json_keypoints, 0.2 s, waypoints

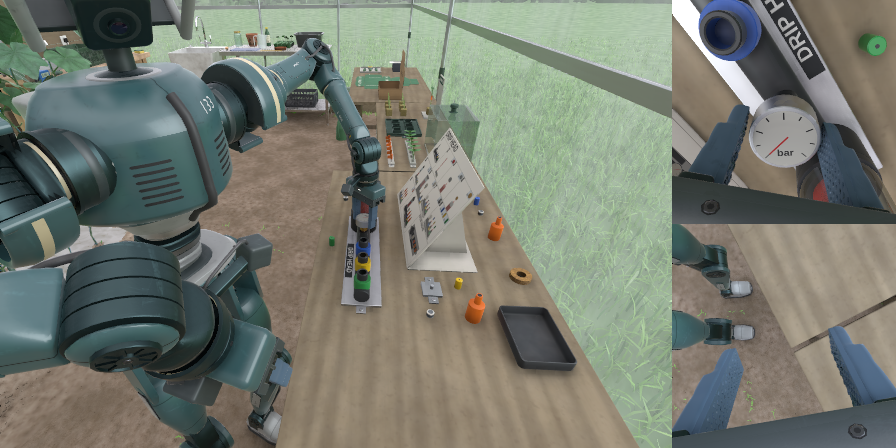R 381 -173 303, -6 43 -90, 99 16 1, 66. L 238 430 102, 1 0 -100, -93 36 -1, 52. Base. Camera 579 -326 648, -41 72 -56, 87 49 -1
{"right": {"points": [388.6, -224.3, 411.6, 338.8, -180.1, 303.1, 423.2, -166.4, 303.5]}, "left": {"points": [236.8, 429.8, 222.4, 204.4, 443.0, 102.2, 271.2, 417.1, 102.7]}, "base": [0.0, 0.0, 0.000]}

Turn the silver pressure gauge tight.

{"right": {"points": [388.7, -224.7, 411.7, 339.0, -180.4, 303.2, 423.4, -166.8, 303.7]}, "left": {"points": [237.2, 429.5, 222.2, 197.4, 429.5, 102.0, 278.7, 430.6, 102.5]}, "base": [0.1, 0.0, 0.000]}
